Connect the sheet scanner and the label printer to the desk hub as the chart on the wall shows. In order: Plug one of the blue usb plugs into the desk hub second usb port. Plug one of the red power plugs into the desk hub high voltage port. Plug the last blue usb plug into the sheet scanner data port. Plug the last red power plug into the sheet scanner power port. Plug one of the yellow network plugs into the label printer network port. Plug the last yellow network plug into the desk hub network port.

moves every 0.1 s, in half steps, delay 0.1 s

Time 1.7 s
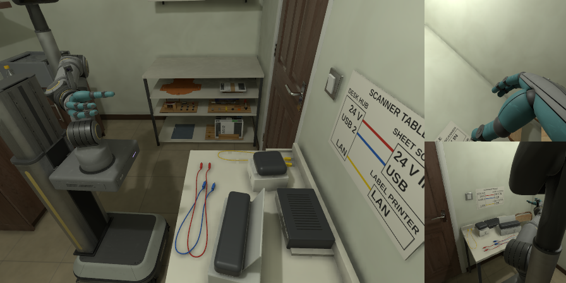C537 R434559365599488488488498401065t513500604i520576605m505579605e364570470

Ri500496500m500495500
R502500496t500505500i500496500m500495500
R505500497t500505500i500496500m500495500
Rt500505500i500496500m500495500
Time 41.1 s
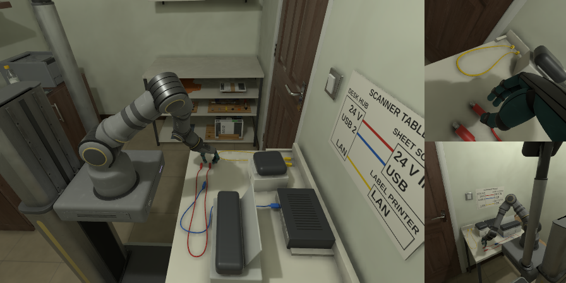C537 R493674441500600509600500504022t513522605i520556605m505557606e470566386

R502524499500498500500
R499520498
R500516500
R500510500
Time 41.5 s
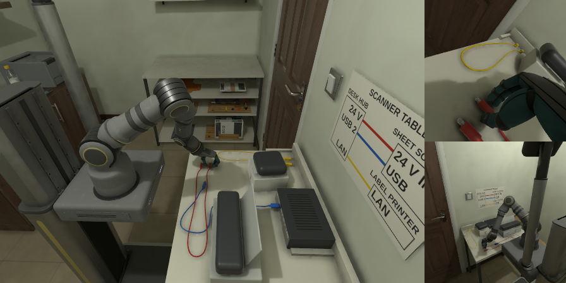C537 R493679441500600508600500505022t513522605i520556605m505557606e472569387

R502504499
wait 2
Rt500507499i500496500m500496500
hold
Rt500506500i500495500m500496500
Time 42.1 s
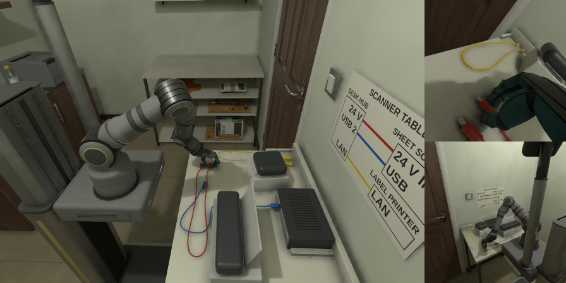C537 R494679441500600508600499505017t513525604i520555605m505555605e472569387

Rt500504500i500495500m500496500
Rt500503500i500495500m500496500
Rt500499500i499500500
Rt500501499i500499499m500501500
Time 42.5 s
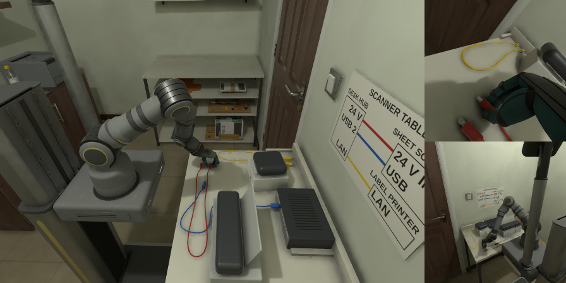C537 R494679441500600508600499505009t513529605i520551606m505551605e472569387

Rt501509497i499495498m500498499
Rt502518493i499491497m500494497
Rt502522491i498489496m500491496
R499498498t502520492
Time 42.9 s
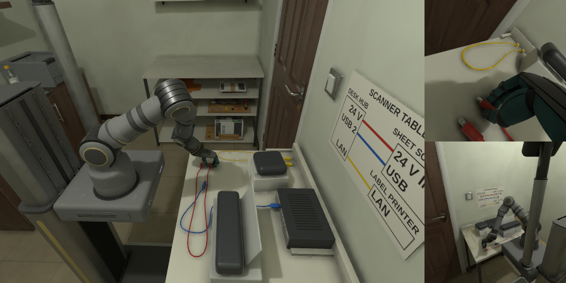C537 R494679441500600508600500505007t513531604i520550605m505551604e472569387

R499490498
R501478497
R501462497t503518492e484472486
R501454497
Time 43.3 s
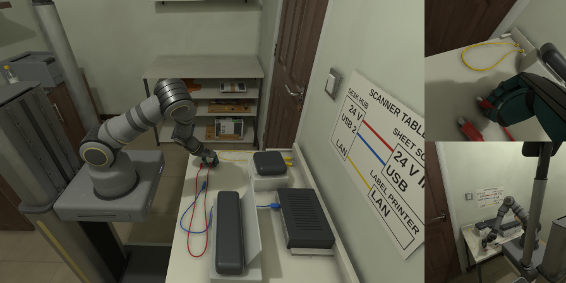C537 R494677441500600508600500504006t513531604i520550605m506551604e471567386

R500454500
R500464500
R500480500
hold
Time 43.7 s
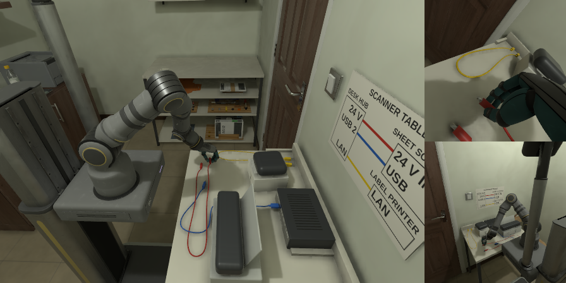C537 R494670441500600509600500504006t513532603i520550605m506551604e467561385

hold
hold
R509490487500504500500
R519480474501510502500
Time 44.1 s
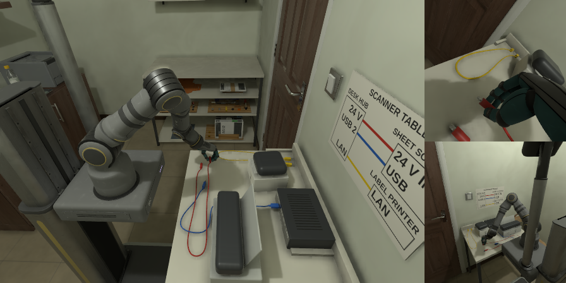C537 R494669441500600508600500504006t513532603i520550605m506551604e467561384

R533472455501516502500
R546472438501522502500
R561470420501528502500
R574468407499532503500e473474458
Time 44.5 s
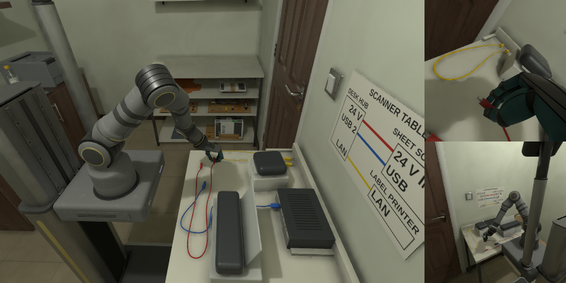C537 R501664431500600509600501492006t513532603i520550605m506551604e463556379

R579466401499536503500e473478458
R583468399500536504500
R586468399500538504500t503518493m498490496
R587470401500536504500
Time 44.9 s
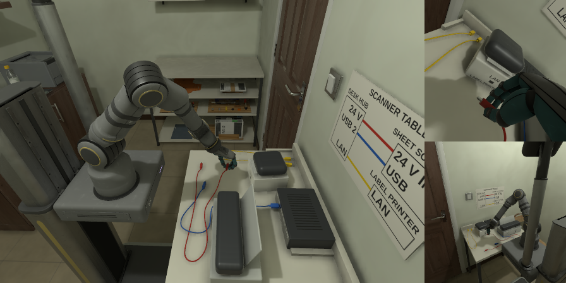C537 R515659414499600509596503471006t513531604i520550605m506550604e459553372

R589472402500538504500
R590474403503538505500
R592476402504540507500
R589480402504540507500
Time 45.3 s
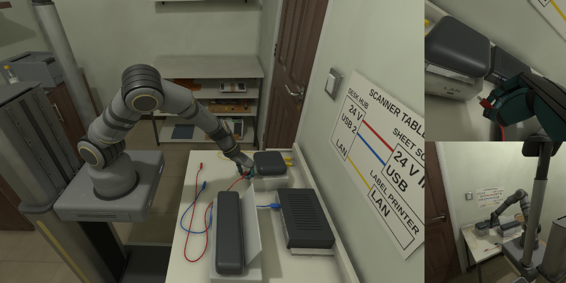C537 R531654397498599511586507449006t513531604i520550605m504549604e460555367

R584484400506542506500
R573490398508544502500
R553496401511544498500
R532502404511540495500
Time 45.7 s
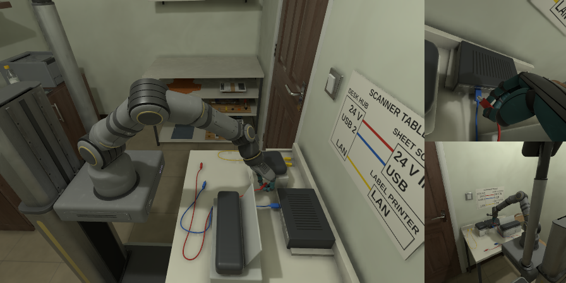C537 R544652380499599517570513429006t514531604i520550605m504549604e463561362

R513508416513534494500t501519492m500493496
R504512431512528493500
R501518450508522495500
R502520466507514496500
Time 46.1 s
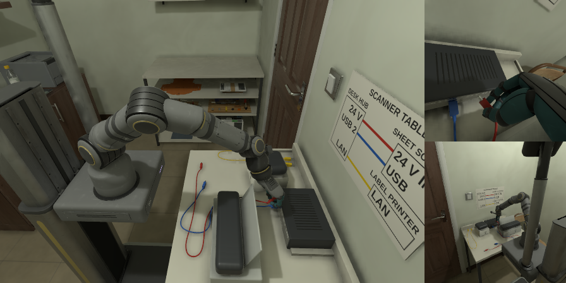C537 R546654367506597523556516419006t514531604i520550605m504548604e463562357

R503516482503508498500
hold
hold
Rt499519492m501494497
